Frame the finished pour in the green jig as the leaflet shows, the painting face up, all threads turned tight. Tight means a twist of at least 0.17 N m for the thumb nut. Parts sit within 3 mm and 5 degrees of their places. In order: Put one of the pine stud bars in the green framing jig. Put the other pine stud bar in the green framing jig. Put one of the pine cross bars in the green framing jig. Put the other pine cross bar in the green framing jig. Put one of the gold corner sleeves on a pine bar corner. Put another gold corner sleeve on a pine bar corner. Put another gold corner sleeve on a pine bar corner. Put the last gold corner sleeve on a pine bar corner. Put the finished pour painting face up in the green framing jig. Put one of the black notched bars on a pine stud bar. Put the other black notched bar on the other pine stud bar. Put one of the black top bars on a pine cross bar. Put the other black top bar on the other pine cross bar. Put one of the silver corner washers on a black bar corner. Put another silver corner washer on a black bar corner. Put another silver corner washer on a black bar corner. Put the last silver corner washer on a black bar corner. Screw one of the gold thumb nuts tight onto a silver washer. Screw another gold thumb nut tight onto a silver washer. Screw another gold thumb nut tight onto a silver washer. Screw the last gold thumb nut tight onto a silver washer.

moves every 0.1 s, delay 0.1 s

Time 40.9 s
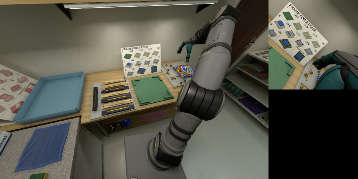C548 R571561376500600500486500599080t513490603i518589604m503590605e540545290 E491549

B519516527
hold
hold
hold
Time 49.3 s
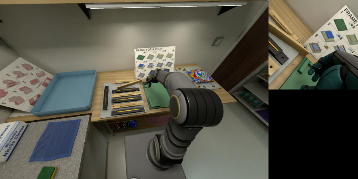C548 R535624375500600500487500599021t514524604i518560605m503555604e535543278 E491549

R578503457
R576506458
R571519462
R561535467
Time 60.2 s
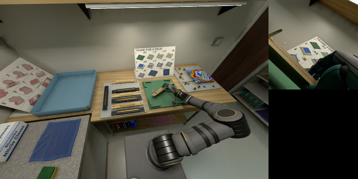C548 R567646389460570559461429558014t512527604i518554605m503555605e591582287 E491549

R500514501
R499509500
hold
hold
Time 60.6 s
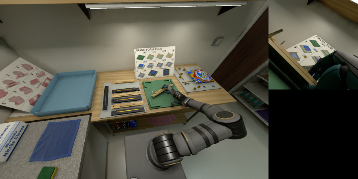C548 R566650389459569560464427558015t512527604i518554605m503555605e593587287 E491549

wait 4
R499500501
hold
hold
R500499500499500500500t501510497i499493498m500496498
R501498499499500499500t500499500i500499500m500499500
R501498498498500498500i500501500m500501500
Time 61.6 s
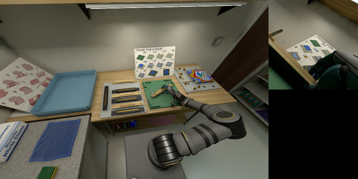C548 R566650389459569560464427558015t512527604i518554605m503555605e593587287 E491549

R501498498498501498500t500499500i500502500m500502500
R501498498498501498500t500499500i500503500m500503500
R502497498498501498500t500498500i500503500m500503500
R502497498498501498500t500490500i500508500m500508500
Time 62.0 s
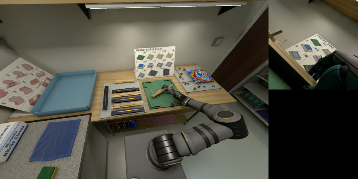C548 R567650388461571559462429560020t512524604i518557605m503557605e593585286 E491549

R502498497498501498500t501487500i500511500m500511500
R502498498498501498500i500509500m500508500
R502498498498500498500
Rt500497500
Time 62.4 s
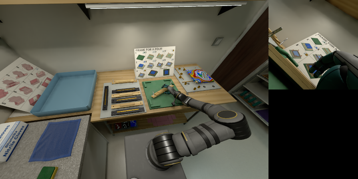C548 R567649387463573558462432562042t513512604i518567605m503567605e592582286 E491549

R500499499499500499500
hold
Rm501501500
hold
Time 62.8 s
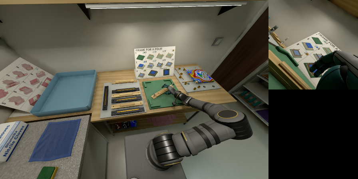C548 R568649387464574557461433563044t513510604i518568605m503567605e591582286 E491549

hold
R500500501496500497500
R499499502491500494500
R498499502484499490500
R496500503479499487500
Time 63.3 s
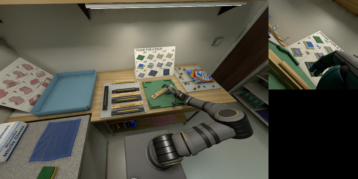C548 R568649387466577554459436565045t513510604i518568605m504568605e590580286 E491549

R496501504475500484500
R496503506473500482500
R496504507472500481500
R497505507473500482500
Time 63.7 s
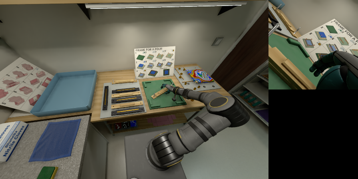C548 R567651387481594528449466579045t513510604i518568605m504568605e576565297 E491549

R497505506476500484500
R498504504481501487500
hold
R500501501494501496500
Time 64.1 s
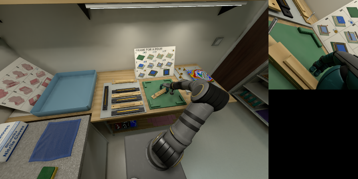C548 R567653388497600503446496584045t513510604i518568605m504568605e564562305 E491549

hold
hold
hold
hold
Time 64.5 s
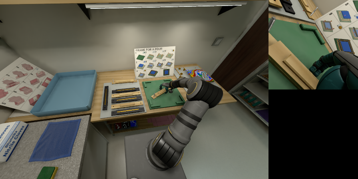C548 R567653388500600500446500584045t513510604i518568605m504568605e563562306 E491549

Rt501509500i500492500m500493500
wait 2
Rt501504500i500496500
Rt501507500i500495500m499497500
Rt501508500i499493500m499496500
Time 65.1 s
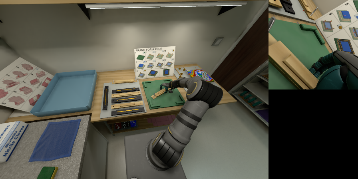C548 R567653388500600500446500584033t514516605i518562605m504562605e563562306 E491549

Ri499492500m499495500
Ri499491498m500494499
Ri499490497
Ri500492497m501495498
hold
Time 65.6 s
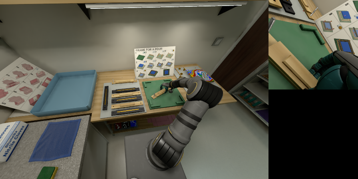C548 R567653388500600500446500584031t513515606i517559605m503560606e563562306 E491549

hold
hold
R500486500
R500470500
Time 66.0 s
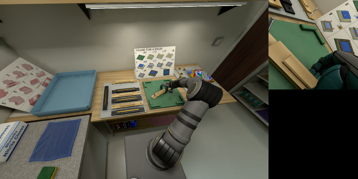C548 R567653388500600500446500584031t514515606i518559605m504560605e563562306 E491549

R500448498500502500500
R501434493500505500500
R505434476500511500500
R509444456500516500500
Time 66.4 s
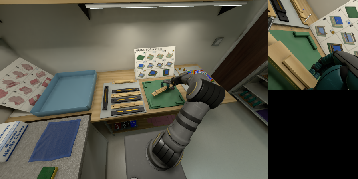C548 R567637387500600500449500586031t514515606i518559605m504559605e556553299 E491549

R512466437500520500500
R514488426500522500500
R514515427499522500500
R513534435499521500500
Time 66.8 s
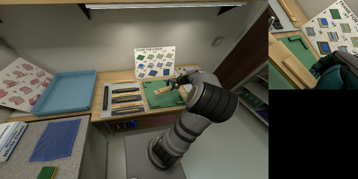C548 R570626371500600501466499594031t514515606i518559605m504559605e547545285 E491549

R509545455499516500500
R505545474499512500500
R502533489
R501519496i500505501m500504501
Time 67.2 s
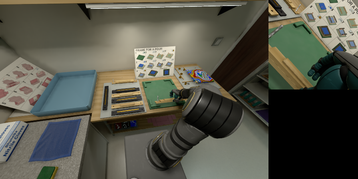C548 R573639353500600501486499599020t514522605i517554604m504557604e543544280 E491549

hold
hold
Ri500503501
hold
